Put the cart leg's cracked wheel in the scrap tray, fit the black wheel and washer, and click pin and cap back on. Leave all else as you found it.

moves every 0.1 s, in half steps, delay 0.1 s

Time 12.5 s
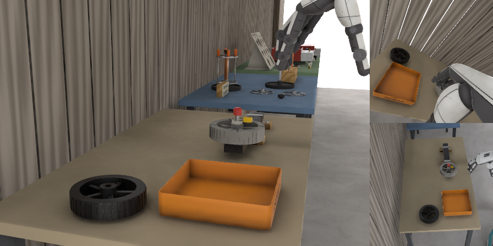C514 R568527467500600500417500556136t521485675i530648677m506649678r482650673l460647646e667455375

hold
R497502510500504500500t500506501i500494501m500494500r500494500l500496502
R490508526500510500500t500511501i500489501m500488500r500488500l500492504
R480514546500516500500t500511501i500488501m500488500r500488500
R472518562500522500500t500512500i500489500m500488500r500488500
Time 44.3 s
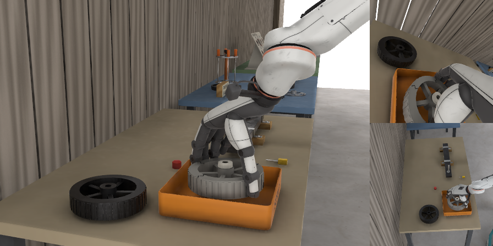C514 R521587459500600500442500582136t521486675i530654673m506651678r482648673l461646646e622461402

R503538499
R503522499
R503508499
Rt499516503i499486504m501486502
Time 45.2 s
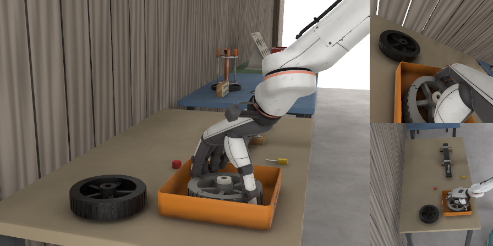C514 R521593459500600500442500582136t521485674i530655673m506651678r482648673l461646646e619463403

Rt500499500i500501499m500501499r500502500l500502499
Rt500498500i500501498m500502498r500503499l500503498
Rt500499500i500502498m500503498r500503499l500503498
Rt500493497i500509493m500507495r500508496l500509494
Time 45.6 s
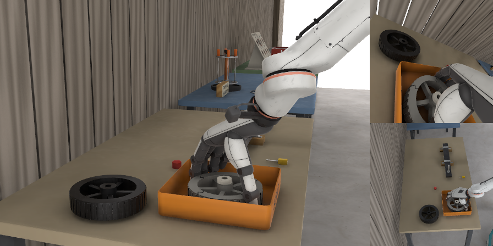C514 R521593459500600500442500582136t521481674i530658671m506654676r482651672l461648645e619463403

Rt501484491i500515488m500511492r500512493l500515489
Rt501488492i500511492m500507495l500511492
R502494501t500496496i500504498m500502498l500504497
R503474499t500502500i500498503l500499501
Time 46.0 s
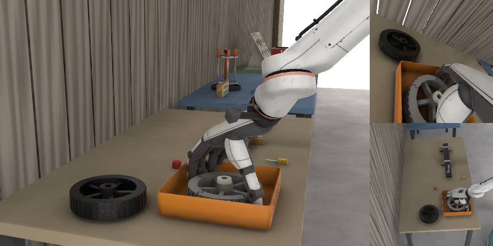C514 R521594459500600500442500582136t522468666i530671661m506664669r482662665l460662635e619463403

R503450499t501502501i500496504l500497502
R503436499t500501501i500495504
R500440500t500501501i500495504
R478454500500498500500i500495503
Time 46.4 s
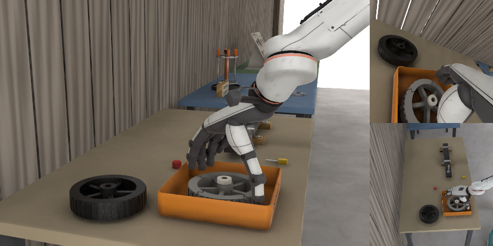C514 R521583459499600500442500582136t522470667i530666665m506662669r482663665l460659637e625460400

R453470497i500496503
R428484497499498497500
R412490498500496500500
R403496498
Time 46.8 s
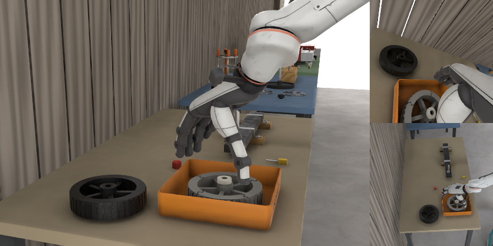C514 R509577459501600500441501581136t522471668i530662669m506662669r482663665l460659637e616464402

R397496497501496503500
R394498498
R393498497501496503500
R397502497
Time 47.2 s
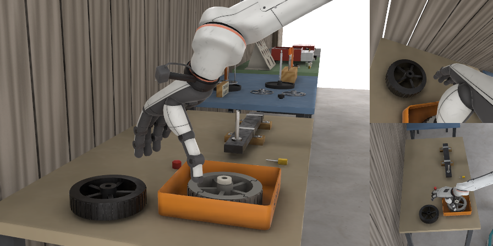C514 R486578458501600499439501579136t522471668i530662669m506662669r482663665l460659637e600475405

R399504498501498503500
R407508500501496503500
R420512501
R451520501
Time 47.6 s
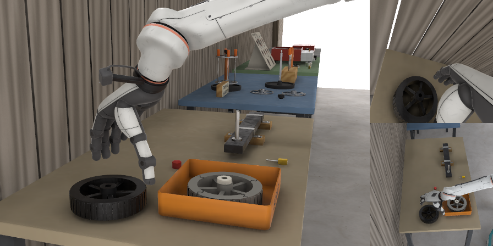C514 R464580458502600499437502578136t522471668i530662669m506662669r482663665l460659637e585492407

R478524500
R495516502
hold
R504498502
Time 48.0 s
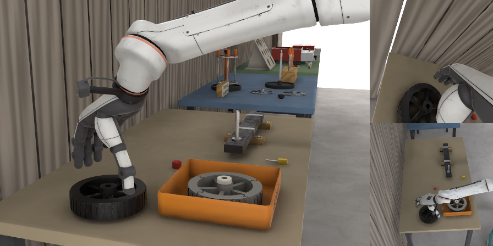C514 R459584458501600500437501577136t522471668i530662669m506662669r482663665l460659637e582496408

hold
hold
hold
R507510499t500498498i500502498m500502499r500502498l500502499
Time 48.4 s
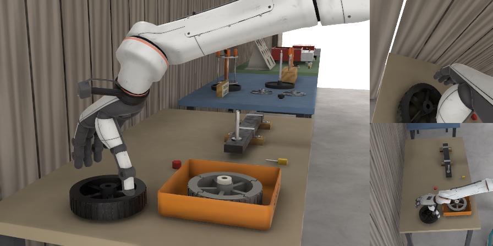C514 R459584458500600500437500578136t522471668i530662669m506662669r482663665l460659637e582496408

R509524495
R508534497
R504536500
R504532502
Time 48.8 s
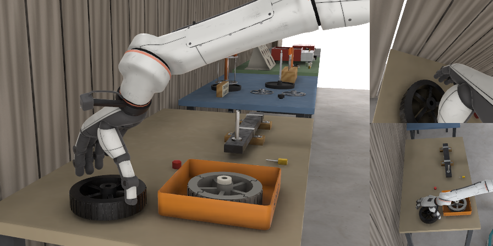C514 R460591457500600500437500578136t522469666i530664667m506664669r482665663l460661636e582497408

R502526501
R502512501
hold
hold
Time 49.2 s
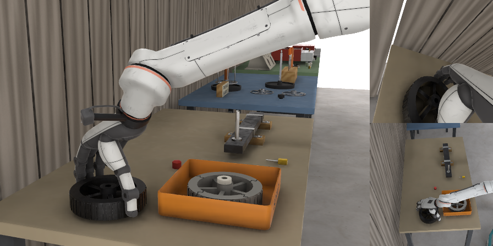C514 R460595457500600500437500578136t522469666i530664667m506664669r482665663l460661636e581498408

hold
R503500499t500502501i500498502m500497502r500497502l500496503
R503502499t500505503i500496503m500495503r500495504l500494505
R502502501i500495503m500495503
Ri500494503m500495503r500495503l500495503
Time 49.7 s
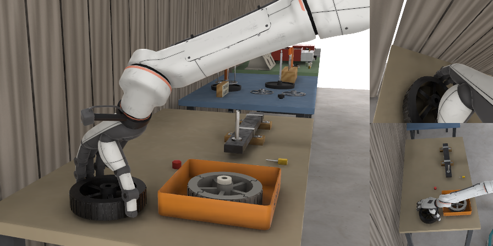C514 R460595457500600500437500578136t522472668i530661669m506661671r482661666l460657639e581498408

Rt500501501i500496503m500496503r500494503l500495503
Rt500501501i500497503m500496503r500495503l500495503
Rt500502502i500496503m500495503r500496503l500495504
Rt500504503i500494504m500495503r500496503l500495503
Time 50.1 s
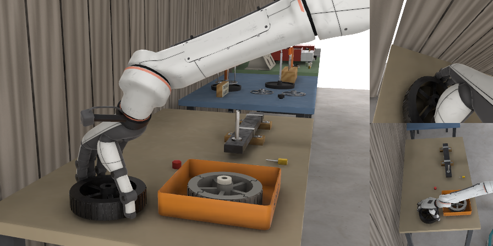C514 R460595457500600500437500578136t522475670i530656673m506655675r482655670l460650643e581499408

Rt500505503m500495503r500495503
Rt500506503i500499500m500495502r500494502l500498501
Rt500501500m500495501r500494501
Rm500495500r500495500
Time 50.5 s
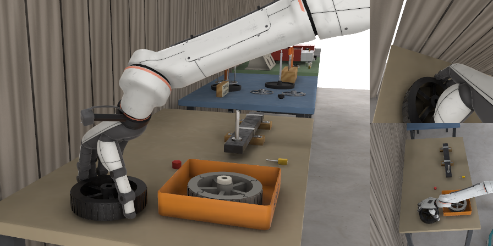C514 R460595457500600500437500578136t521477672i530654674m506649678r482649673l460646646e581498408

Rt500507502i500495502m500499500l500498501
Rt500517505i500491503m500498501
Rt500526506i500487504m500495501
Rt500527506i499485504m500492501
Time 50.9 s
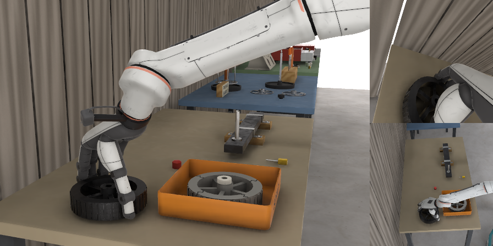C514 R460595457500600500437500578136t521481673i530653675m506649678r482645673l460644647e581498408

Rt500524505m500490501
Ri499484505r500496501
R504496500
R506476501
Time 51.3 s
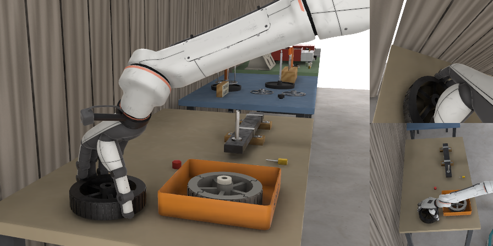C514 R460595457500600500437500578136t522483674i530654674m506650678r482645673l460644647e581498408

R508452506
R517430519501504503500
R532428535500508500500
R546438551500512500500t497523504i499481505m501488501
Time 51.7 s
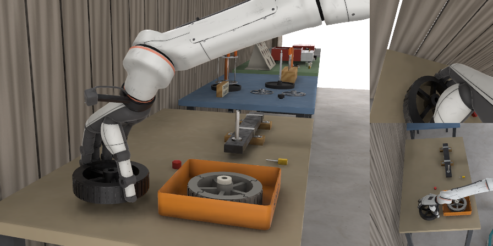C514 R464583461500600500439500579136t523483674i530655674m505650678r482645673l460644647e585492409

R555450562500514500500
R562460570500514500500
R566464576500516500500
R569470578499518497500
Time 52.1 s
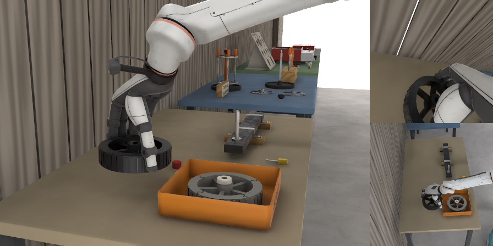C514 R476575476499600500448500586136t522483674i530653674m506651678r482645673l460644647e593484412

R570474580501518498500
R570474580501516498500t496522504r501496501
R570474580501518498500
R568474579501518498500
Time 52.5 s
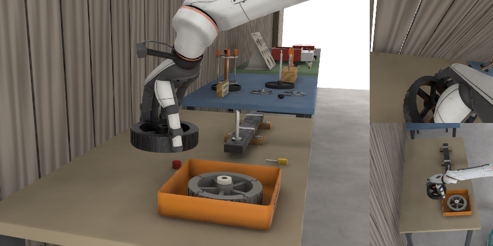C514 R491569493500600500460500592136t521482674i531653674m506651678r482646673l460644647e599480417

R570474580501518498500
R569474578500518500500
R569474578500518500500
R569472578501516498500
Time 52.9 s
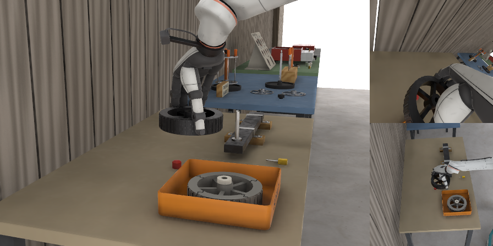C514 R507564511499600499473501596136t521483674i531653674m506651678r482646673l460644647e605478422

R568474579501516498500
R568474579503518499500
R568476577503518499500t498521504m501487502
R568476575501518498500
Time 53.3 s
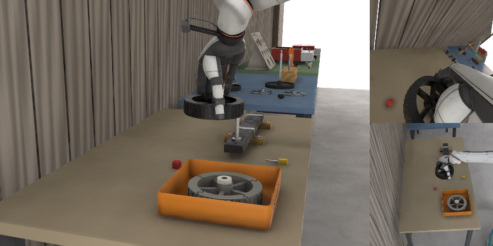C514 R522559528499600500486500599136t521483674i531653674m506651678r482646673l460644647e609478428

R565480573501516498500
R558488568503514499500
R551496555502512501500
R533508533500508500500
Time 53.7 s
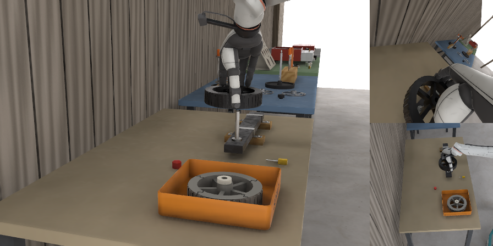C514 R535557543499600499497501600136t521483674i531653674m506651678r482646673l460644647e612480434

R515516516501504498500
R502512501
R501504498
Rt498520503i498482505
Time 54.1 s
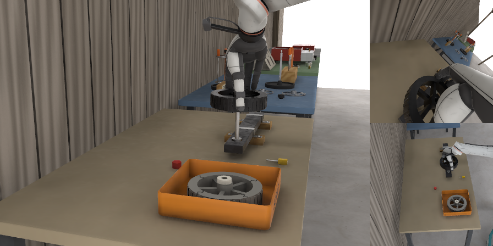C514 R536560545500600499499501600136t521483674i531653674m506651678r482646673l460644647e611481435

hold
hold
hold
R500496496
hold
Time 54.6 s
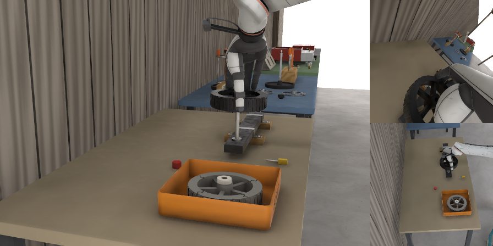C514 R536560545500600500499500600136t522484674i530654674m506651678r482646673l460644647e611481435

Rt497518503i498482505m501485501
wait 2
R502498496t496518503i498481506
R503500495499500497500
hold
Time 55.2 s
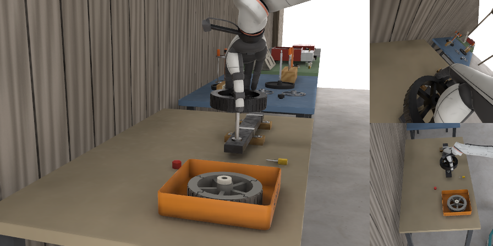C514 R536561544501600499499501600136t522483674i530655674m506651678r482646673l460644647e611481435

R502500496499500497500
R502504496
R500508496498500499500
R501510498
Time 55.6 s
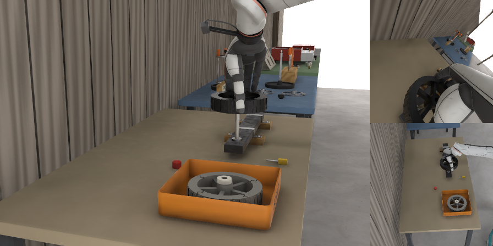C514 R536562544502600498499502600136t521483674i530655674m506651678r482646673l460644647e611482435

R501512498
R503528499
R504540497
R504544497
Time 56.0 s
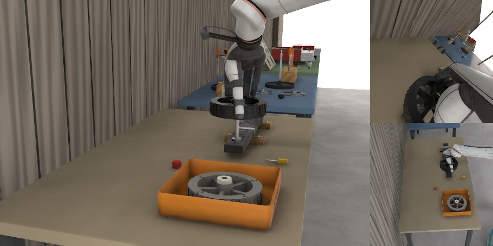C514 R536568544502600498499502600136t521483674i530655674m506651678r482646673l460644647e610483436

R504546497
R504550497
R504548497
R504536497
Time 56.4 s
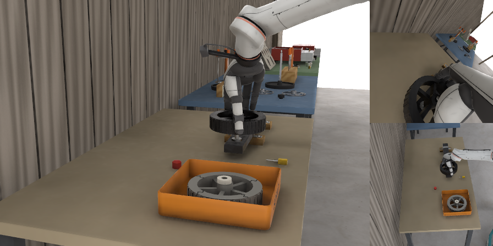C514 R536578544502600498499502600136t521483674i530655674m506651678r482646673l460644647e609485438

R504526497t497517503i498478506m501486502r501496501
hold
R504504497
Ri498480505
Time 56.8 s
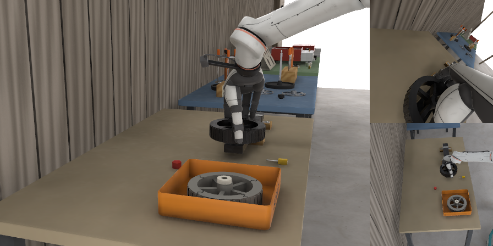C514 R536582544502600498499502600136t522483674i530654674m506651678r483646673l460644647e608486438

hold
R504498497t497513503i498486505m501490502r501497501l500500501
Rt499504501i499496502m500496501r500499500
R504500497t500499500i500501500m500500499r500501500l500501500
Rm500501499l500502499
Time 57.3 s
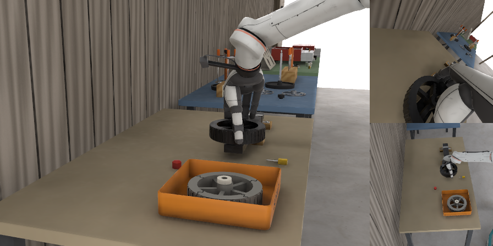C514 R536582544502600498499502600136t522480674i531657673m506651678r483646673l460644647e608486438

R502498496t499500500i500500499m500502498r500502500l500502498
Rt499500500i499500499m500502499r500503499l500502498
Rt500496499i499504497m500505497r500506498l501504497
Rt500488493i499511491m500510493r500511494l500514491
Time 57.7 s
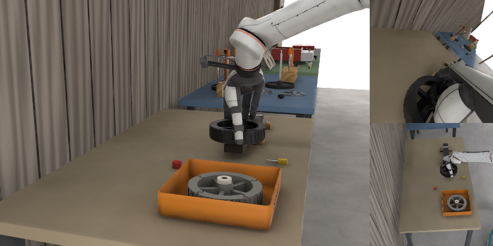C514 R536582544502600498499502600136t522478673i530658672m506655676r482650672l461643648e608486438

Rt499489493i500512490m500511492r500511493l499520486
Rt497495495i500507494m500506495r500510494
R503494499t500500498i500501500m500501499
R503478499t501501499i500496503r500503498l499503498
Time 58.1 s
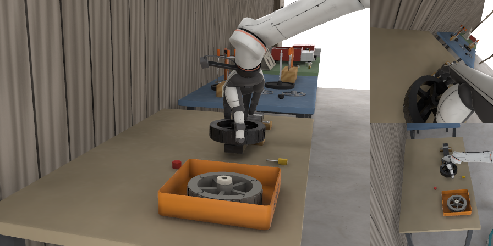C514 R536582544502600498499502600136t520469667i530668663m506664669r482663665l461660637e608486438

R503456499i500495504l499501500
R501436498i500496503
R501430498
R501438498i500499501
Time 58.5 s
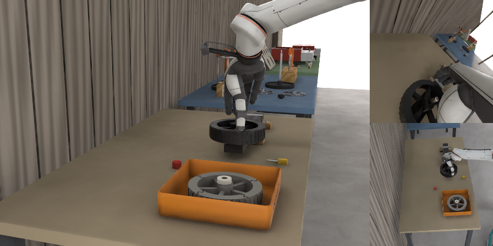C514 R536570544502600498499502600136t522470667i530663667m506663669r482664664l460659637e610483436

R501456498
R501478498
hold
R503498499
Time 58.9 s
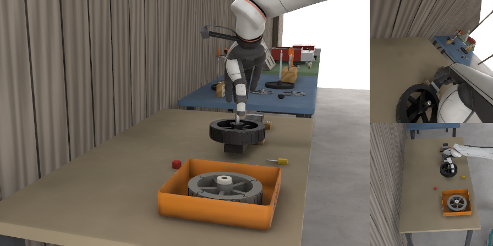C514 R536565544502600498499502600136t521470667i530663668m506663669r482664664l460659637e610483436

hold
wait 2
R500484487500498500500t500505503i500494504m500494504r500495504l500494504
R498472472500494500500t500511506i500489507m500489507r500489507l500489508
R493472450502490501500t500511507i500488508m500488508r500488508l500489508
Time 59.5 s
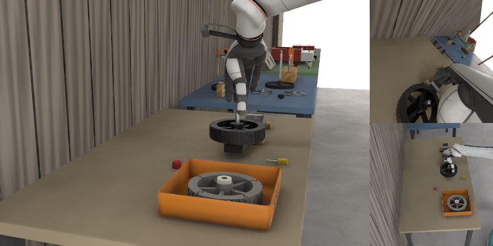C514 R536562541502600498497502600136t521475670i530658672m506658673r482659668l461651643e611480434

R489488430500486500500i500488506m500488505r500487505l499491506
R488498419500484500500t500506503i500487504m500487502r500488502l500491505
R488504414500484500500t500509503i500489502m499488500r500489501l500492504
R489510413499482502500t500512502i500491500m499488500r500488500l500497501
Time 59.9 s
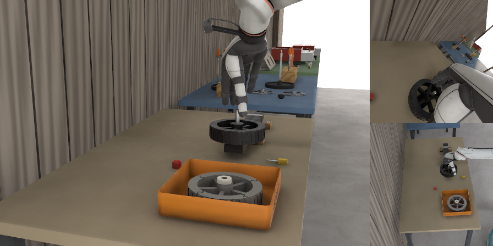C514 R533561525502600500486501599135t521485675i530641678m506641678r482643673l460639650e616471424

R487514412499482502500t500510501i500490499m500488500r500488500l500495502
R489516413497482501500t500508500i500489500m500488500r500488500l500495502
R487516412497482501500t500509500i500487500m500488500r500488500l500501500
R488516410497482501500t500512500i500487500m500488500r500488500l500499501
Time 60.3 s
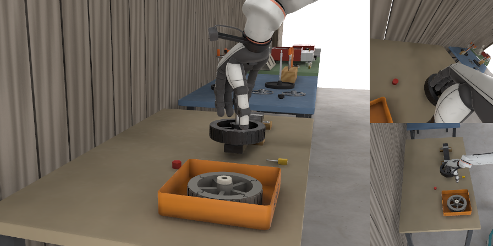C514 R529564505501600500472500596107t521498677i530627678m506626678r483627673l460635652e621465414

R486516409498482499500t500512500i500488500m500488500r500488500l501494503
R488516410498482499500t500511500i500488500m500488500r500488500l501491503
R487516412499482502500t500511500i500495500m500495500r500495500l500490502
R488514414499482502500t500511500i500495500m500495500r500495500l500490501
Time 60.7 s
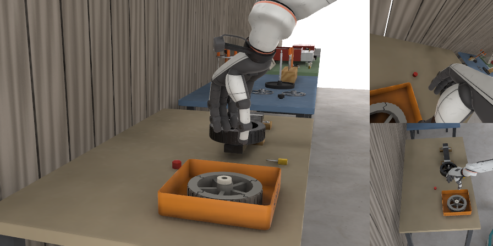C514 R526568486501600501459500591077t521513677i530612678m506612678r483612673l462623656e625461407

R487516416497482501500t500511500i500496500m500497500r500496500l499494499
R488518419497482501500t500503500l499493498
R489520421497484501500t501520497i500487498m500492498l499495499
R491524431497486501500t500502500i500499500m500499500l500501500
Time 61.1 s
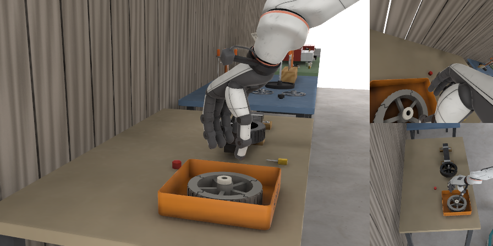C514 R522572468500600501447500585060t521525676i530605678m506607677r483609673l461613655e627459401

R492526443497488501500t501513499i500495500m500497500l500498500
R496526467497492501500t499493501i500506501m500504501
R500524487
hold
